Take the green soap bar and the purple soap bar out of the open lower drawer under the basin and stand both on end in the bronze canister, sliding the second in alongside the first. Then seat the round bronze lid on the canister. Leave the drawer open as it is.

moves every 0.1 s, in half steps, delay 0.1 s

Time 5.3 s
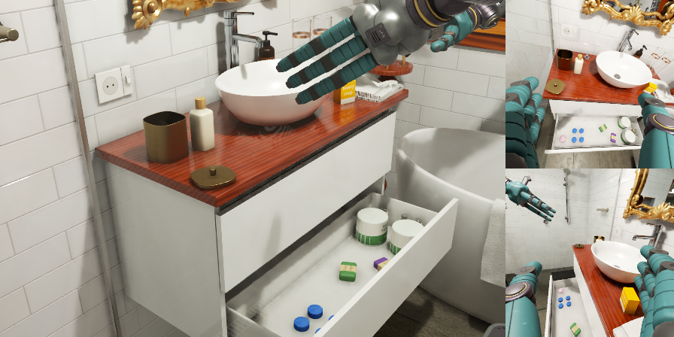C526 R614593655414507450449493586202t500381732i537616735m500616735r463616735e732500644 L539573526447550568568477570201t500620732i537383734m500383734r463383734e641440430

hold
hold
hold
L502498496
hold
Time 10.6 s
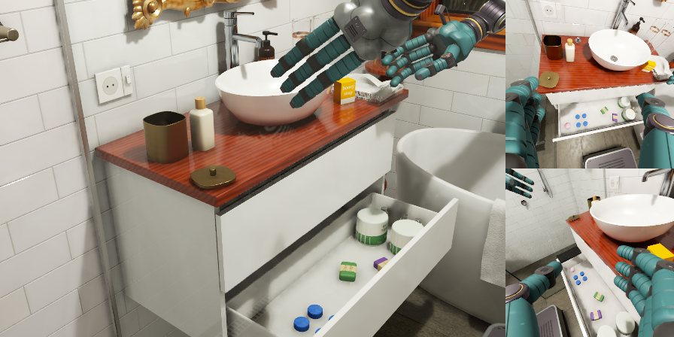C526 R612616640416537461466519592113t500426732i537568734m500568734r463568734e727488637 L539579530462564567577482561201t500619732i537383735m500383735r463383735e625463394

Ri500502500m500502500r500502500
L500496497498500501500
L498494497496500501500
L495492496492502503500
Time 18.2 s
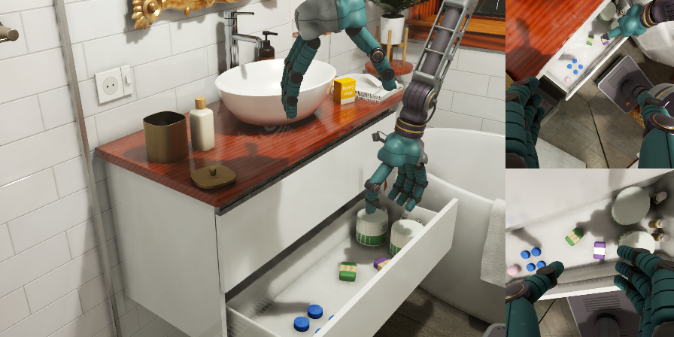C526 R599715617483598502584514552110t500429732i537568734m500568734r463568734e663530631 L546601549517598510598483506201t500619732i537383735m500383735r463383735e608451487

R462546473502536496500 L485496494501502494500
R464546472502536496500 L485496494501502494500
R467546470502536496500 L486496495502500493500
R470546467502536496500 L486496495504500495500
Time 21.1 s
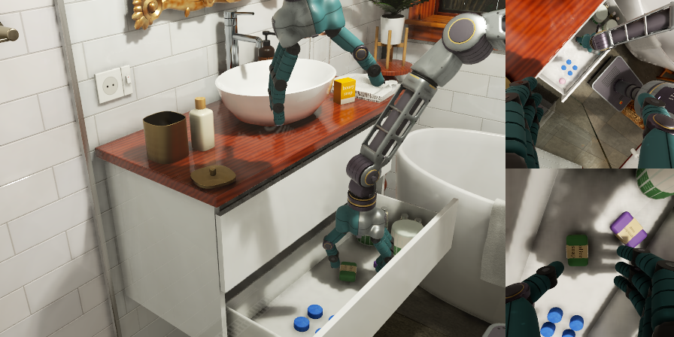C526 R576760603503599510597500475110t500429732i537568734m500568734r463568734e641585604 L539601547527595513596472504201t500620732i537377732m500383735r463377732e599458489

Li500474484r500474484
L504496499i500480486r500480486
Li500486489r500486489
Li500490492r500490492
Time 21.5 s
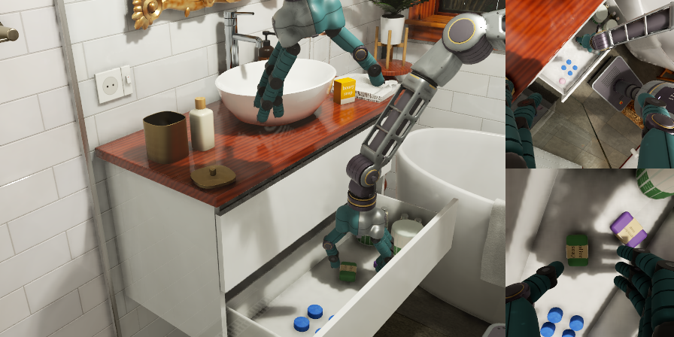C526 R576760603503599510597500475110t500429732i537568734m500568734r463568734e641585604 L539601547527595513596472504201t500620732i537343712m500383735r463343712e599458489

hold
hold
R500500503
R496502505
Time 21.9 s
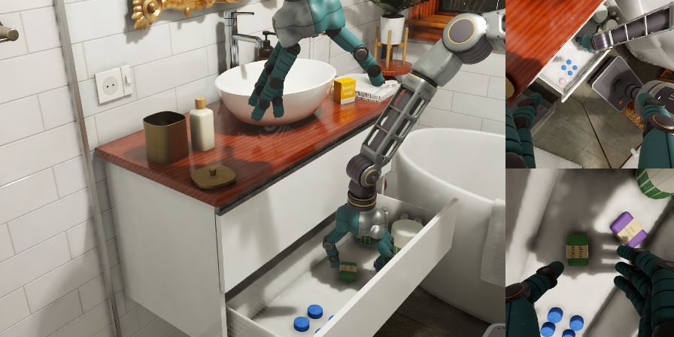C526 R576760603503599510597500475110t500429732i537568734m500568734r463568734e641585604 L539601547527595513596472504201t500619732i537335706m500383735r463335706e599458489

R496504508
R496504508
R498504507
R499506506
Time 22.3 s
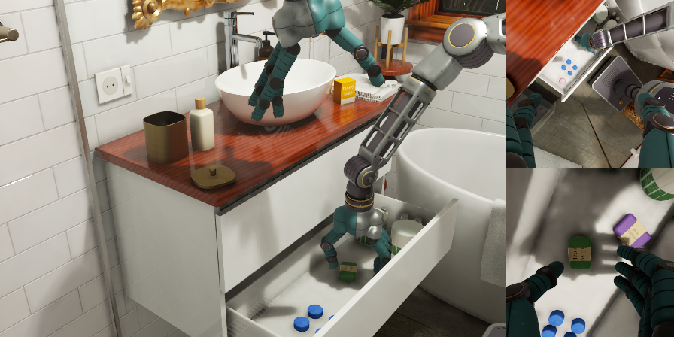C526 R575762605503599510597499475110t500429732i537568734m500568734r463568734e641588603 L539601547527595513596472504201t500619732i537335706m500383735r463335706e599458489

R501508504
R503508500
R503508500
R503506500
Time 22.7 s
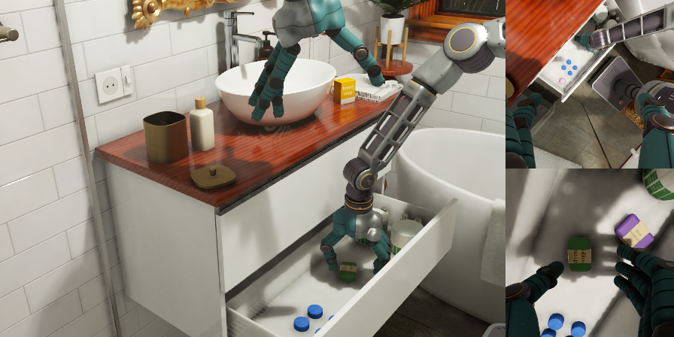C526 R575764606503599510597499475110t500429732i537568734m500568734r463568734e642590603 L539601547527595513596472504201t500619732i537335706m500383735r463335706e599458489

R503506500
R503508500
R503508500
R503508500
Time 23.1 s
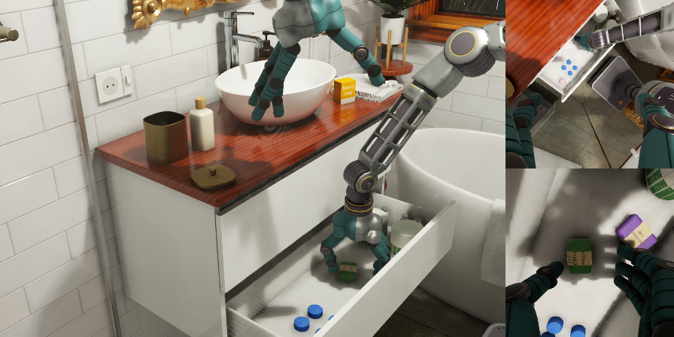C526 R575767606503599510597499475110t500429732i537568734m500568734r463568734e642593602 L539601547527595513596472504201t500619732i537335706m500383735r463335706e599458489

R500506503
R501508502
R501508502
hold
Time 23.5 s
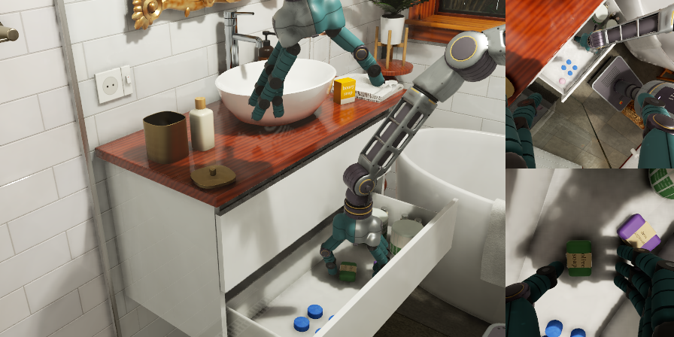C526 R575769606503599510597499475110t500429732i537568734m500568734r463568734e643596601 L539601547527595513596472504201t500619732i537335706m500383735r463335706e599458489

hold
hold
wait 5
Rt500504500i500495500m500495500r500495500
Rt500505500
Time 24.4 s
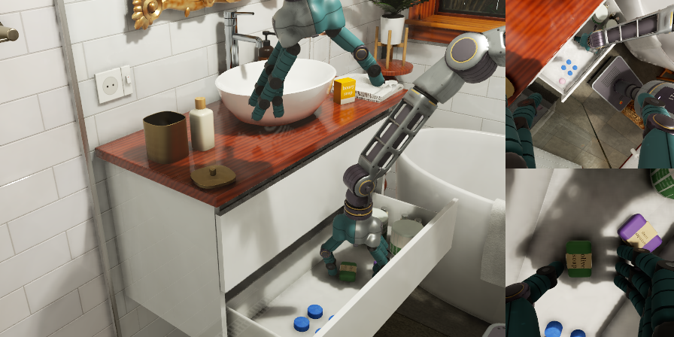C526 R575770606503599510597500475110t500429732i537568734m500568734r463568734e643597600 L539601547527595513596472504201t500619732i537335706m500383735r463335706e599458489

Rt500505500i500495500m500495500r500495500
Rt500505500i500495500m500495500r500495500
Rt500505500i500495500m500495500r500495500
Rt500505500i500495500m500495500r500495500
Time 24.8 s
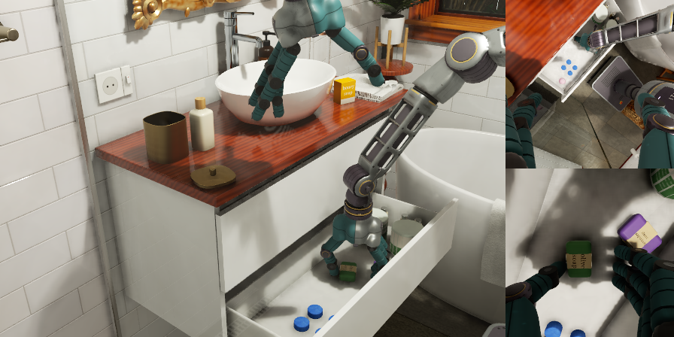C526 R575770606503599510597500475098t500435732i537561734m500561734r463563734e643597600 L539601547527595513596472504201t500619732i537335706m500383735r463335706e599458489

Rt500505500i500495500m500495500r500495500
Rt500505500i500495500m500495500r500495500
Rt500505500i500495500m500495500r500495500
Rt500505500i500495500m500495500r500495500
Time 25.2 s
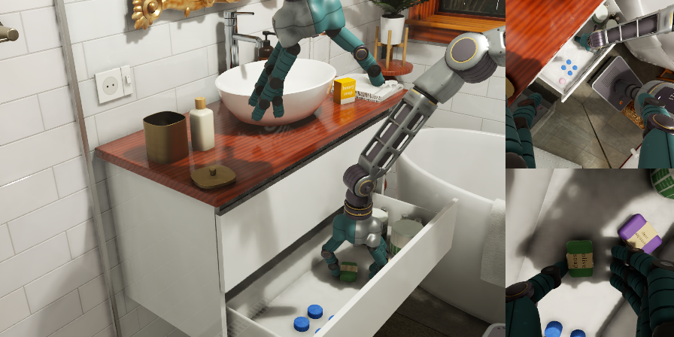C526 R575770606503599510597500475087t500440732i537555734m500556735r463558734e643597600 L539601547527595513596472504201t500619732i537335706m500383735r463335706e599458489

Rt500505500i500495500m500495500r500495500
Rt500505500i500495500m500495500r500495500
Rt500505500i500495500m500495500r500495500
Rt500505500i500495500m500495500r500495500
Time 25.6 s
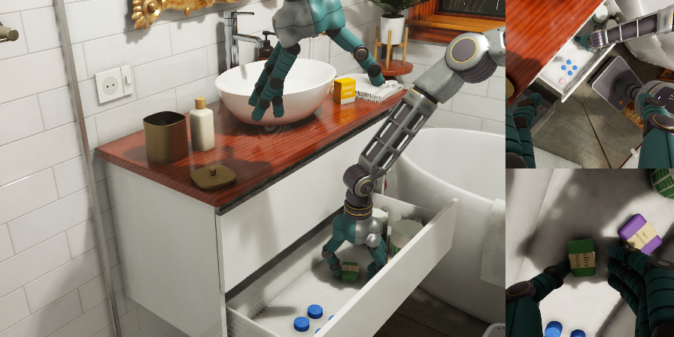C526 R575770606503599510597500475077t500445732i537550735m500550735r463553734e643597600 L539601547527595513596472504201t500619732i537335706m500383735r463335706e599458489

Rt500505500i500495500m500495500r500495500
Rt500506500i500495500m500495500r500495500
Rt500506500i500495500m500495500r500495500
Rt500506500i500495500m500495500r500495500
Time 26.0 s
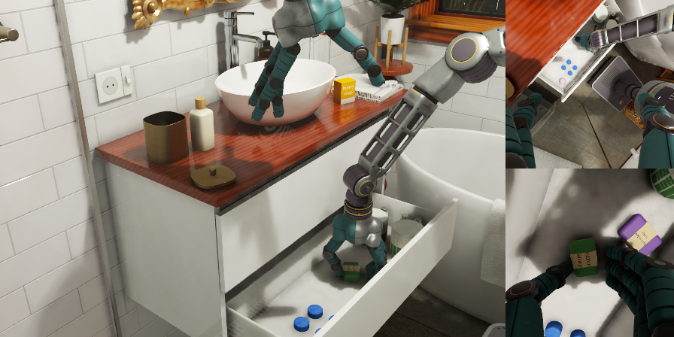C526 R575770606503599510597500475065t500451732i537544735m500544735r463548734e643597600 L539601547527595513596472504201t500619732i537335706m500383735r463335706e599458489

Rt500506500i500495500m500495500r500495500
Rt500506499i500495500m500495500r500496500
Rt500506499i500495500m500495500r500496500
Rt500506500i500495500m500495500r500496500
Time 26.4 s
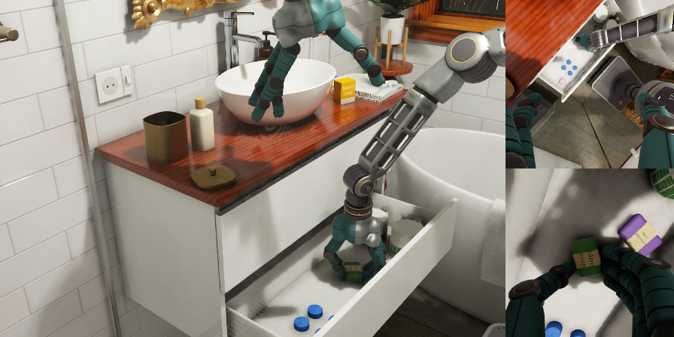C526 R575770606503599510597500475053t500457732i537538734m500538735r463543734e643597600 L539601547527595513596472504201t500619732i537335706m500383735r463335706e599458489

Rt500500501i500495500m500499500r500496500
Rt500499500i500495500r500496500
Ri500495500r500496500
Ri500495500r500496500
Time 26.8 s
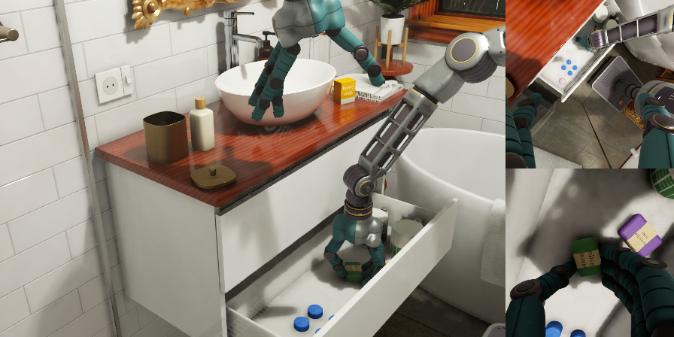C526 R575770606503599510597500475052t500458732i537532734m500538735r463539734e643597600 L539601547527595513596472504201t500619732i537335706m500383735r463335706e599458489

Ri500495500r500496500
Ri500501500r500496501
Ri500501500r500496501
Rr500496501
Rr500494500
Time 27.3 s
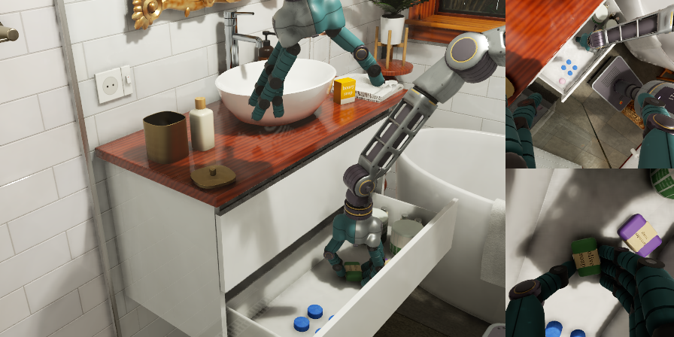C526 R575770606503599510597500475052t500457732i537530735m500537735r463534735e643596600 L539601547527595513596472504201t500619732i537335706m500383735r463335706e599458489

Rr500494500
Rr500494500
Rr500494500
Rr500494500
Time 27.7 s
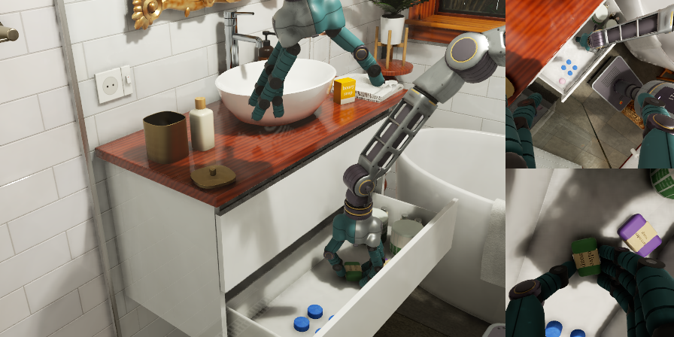C526 R575770606503599510597499475052t500457732i537530735m500537735r463528735e643597600 L539601547527595513596472504201t500619732i537335706m500383735r463335706e599458489

Rr500494500
Rr500495500
Rr500495500
Rr500495500
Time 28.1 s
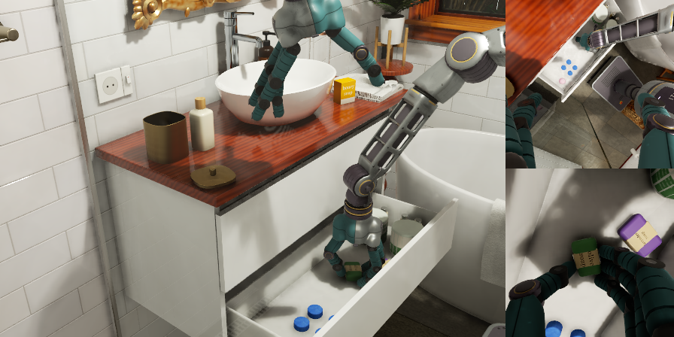C526 R575770606503599510597500475052t500457732i537530735m500537735r463522735e643597600 L539601547527595513596472504201t500619732i537335706m500383735r463335706e599458489

Rr500495500
Rr500495500
Rr500495500
Rr500495500
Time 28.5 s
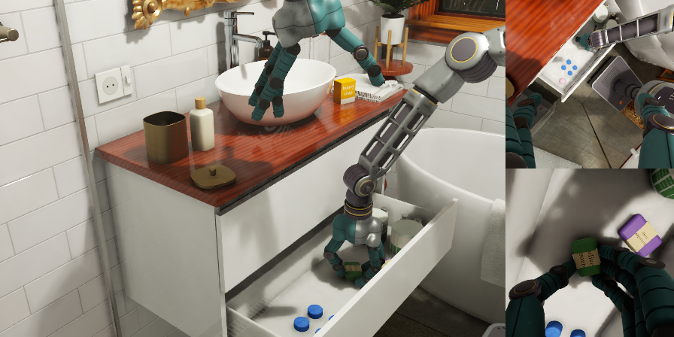C526 R575770606503599510597500475052t500457732i537530735m500537735r463516735e643597600 L539601547527595513596472504201t500619732i537335706m500383735r463335706e599458489

Rr500495500
Rt500502500i500499500m500498500r500500499
Rt500507498i500496499m500496499r500500499
Rt500511497i500494498m500494498r500498498
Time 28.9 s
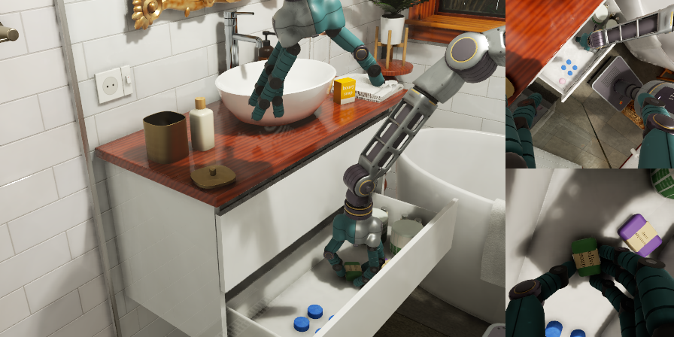C526 R575770606503599510597500475052t500457732i537530735m500537735r463511734e643597600 L539601547527595513596472504201t500619732i537335706m500383735r463335706e599458489

Rt500512497i500494498m500494498r500496499
Ri500494498m500493498r500496499
hold
hold
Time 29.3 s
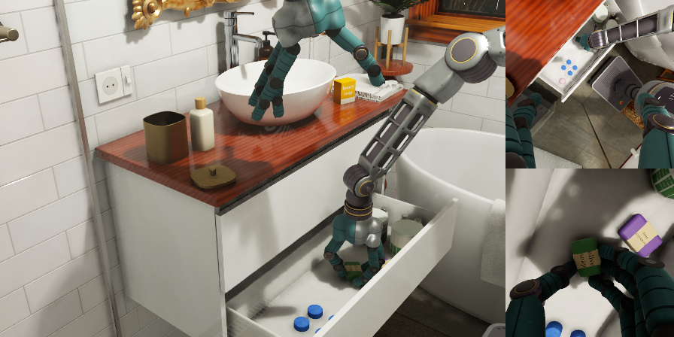C526 R575770606503599510597500475049t500460731i537529734m500537734r463508733e643597600 L539601547527595513596472504201t500619732i537335706m500383735r463335706e599458489

hold
hold
R504492499
hold
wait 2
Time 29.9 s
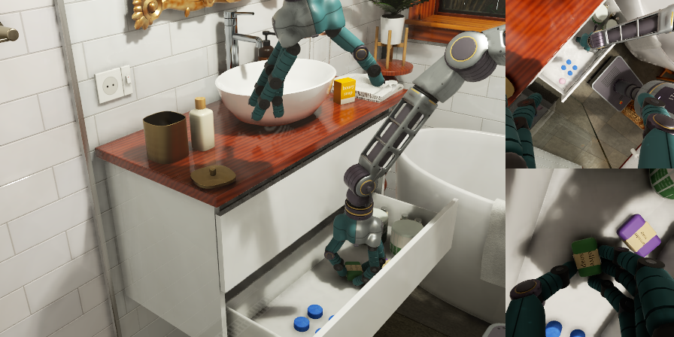C526 R575769606503599510597500475049t500460731i537529734m500537734r463507732e643596601 L539601547527595513596472504201t500619732i537335706m500383735r463335706e599458489

R502488499 Lt500496500m500504500
R500478497 L504498499t500491500m500510500
R500466497 L505500496t500488500m500512500
R502454493 L505502496t500490500m500511500
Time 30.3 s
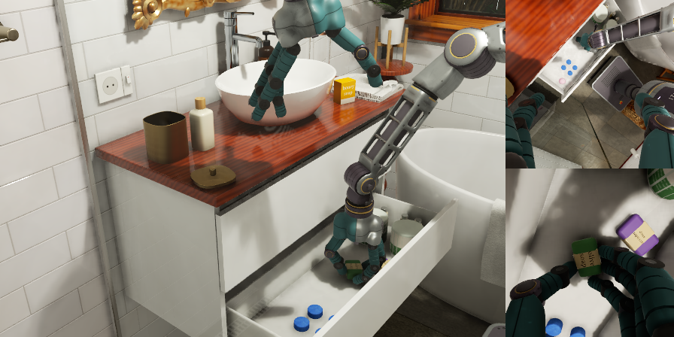C526 R575767606503599510597500475049t500460731i537529734m500537734r463507732e642594602 L540601547527595513596472504193t500613732i537335706m500391735r463335706e599458489

R504440489500496500500 L504502495t500492500m500511500
R508432484500492500500 L505504494t500494500m500511500
R510432480500488500500 L507504492t500494499m500511499
R509434478501484502500 L505504494t500493499m500511499
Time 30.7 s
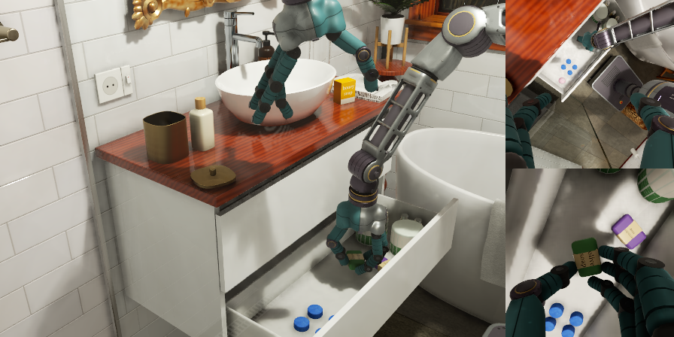C526 R576755603501599511598502479049t500460731i537529734m500537734r463507732e640581606 L540603546527595512596472504169t500603733i537335706m500405735r463335706e599458489

R500438480502476503500 L504504495t500492499m500512500
R495442484502470503500 L505506494t500492500m500513500
R491446484504466505500 L505506494t500491500m500513500
R487446490504464505500 L505504494t500491500m500513500
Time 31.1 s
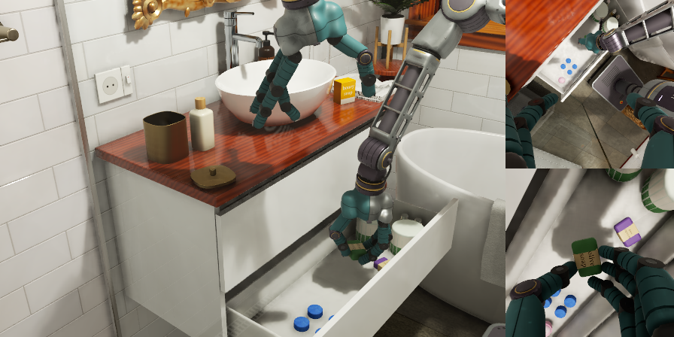C526 R575743599494599513600506498049t500460731i537529734m500537734r463507732e638565607 L540605544527595513596472504144t500594732i537336706m500421734r463335706e599458488

R487446490504464505500 L505504494t500491500m500513500
R489446488505464506500 L505506494t500490500m500513500
R492448483505464506500 L505506494t500490500m500512500
R493448480505464506500 L505506494t500489500m500512500
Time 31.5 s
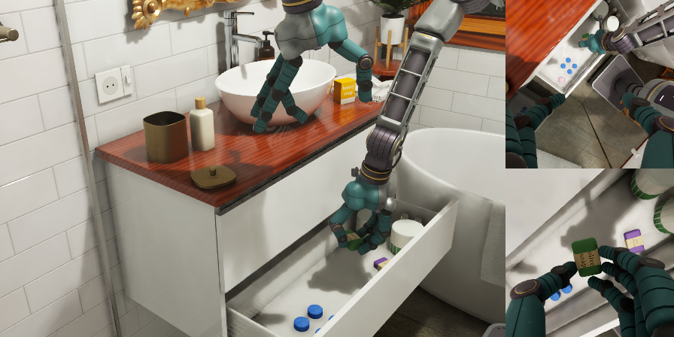C526 R572732597485598514596511526049t500460731i537529734m500537734r463507732e637552607 L541607543527595513596472504118t500583732i537336706m500437734r463335706e598459488

R497448482505466506500 L505504494t500489500m500512500
R498448481503466508500 L505504494t500489500m500512500
R498448481503464508500 L505504494t500490500m500512500
R498448481503464508500 L505506494t500488500m500512500
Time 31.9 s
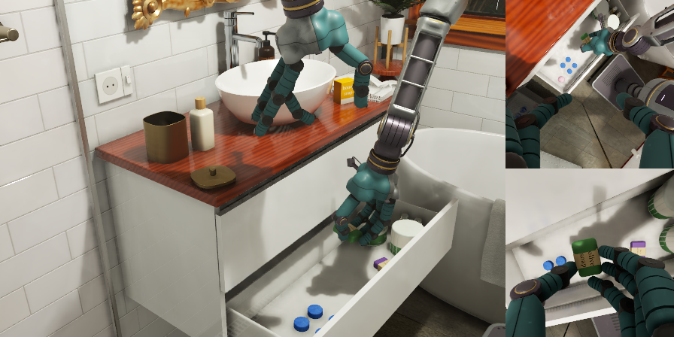C526 R570721593476596513585515551049t500460731i537529734m500537734r463507732e638541607 L541608542527595513596472504091t500571732i537336706m500451734r463335706e598459487

R498448481505466506500 L505506494t500488500m500505500
R498450481505466506500 L505506494t500488500m500504500
R496448481503464508500 L505504494t500488500m500502500
R497448482503464508500 L505504494t500488500
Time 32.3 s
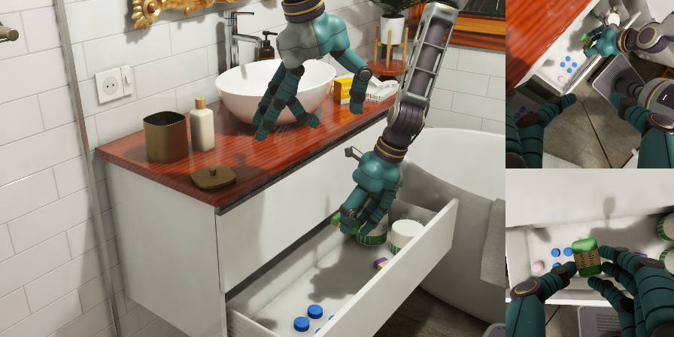C526 R569711588468594509567516572049t500460731i537529734m500537734r463507732e641533610 L541611540527595513596472504069t500557732i537336706m500460734r463335706e597459487

R498448484503464508500 L505504494t500488500
R498450481503466508500 L505506494t500499500m500501500
R497450480506468508500 L505506494t500495499i500503503m500511498r500503502
R496450478508470511500 L505504494t500497500i500501500m500500501r500501500
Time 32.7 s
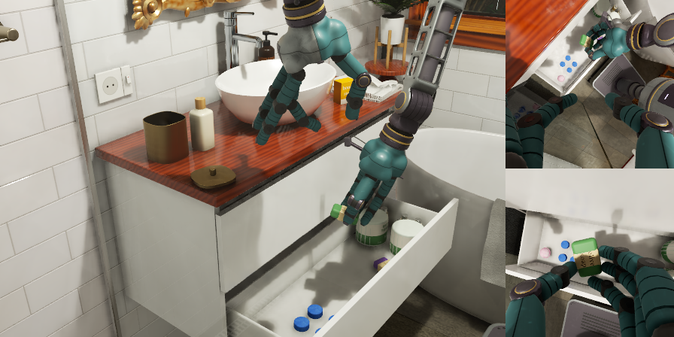C526 R567700584461592503545517588049t500460731i537529734m500537734r463507732e646525613 L542612539527595513596472504058t500548732i537336706m500461734r463336707e597459487

R495450476512472516500 L506504495t500495500m500498501r500499499
R496452475513476520500 L506506498t500495500i500498498
R497452472515478524500 L507508500m500498500
R495452471518480527500 L504506499t500498500
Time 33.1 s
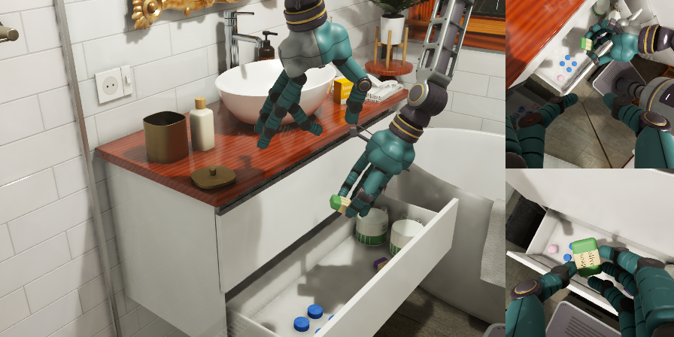C526 R566690579450587503525511596049t500460731i537529734m500537734r463507732e652522618 L542614538527595513596472504052t500543732i537336706m500462735r463335706e596460487

R493452468519482528500 L504506499
R493452468519482528500 L506506501
R494452469518482527500 L507508502
R494452469516482528500 L507506502
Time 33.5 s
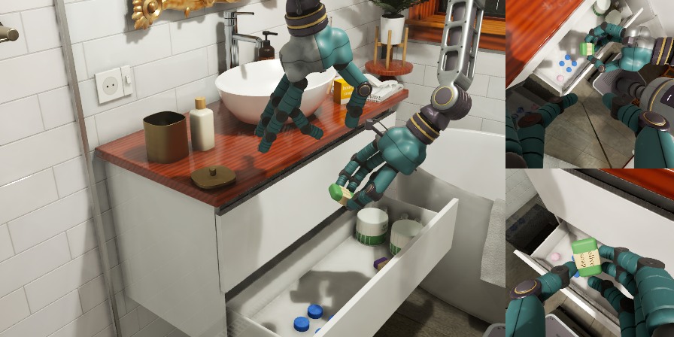C526 R563680573434575507509499600049t500460731i537529734m500537734r463507732e655525623 L543617538527595513596472504052t500542732i537335706m500462735r463335706e596461487

R496454468517482530500 L506506501
R497456470519482528500 L506506501
R495454471519482528500 L506508501
R494454472519482528500 L506508501
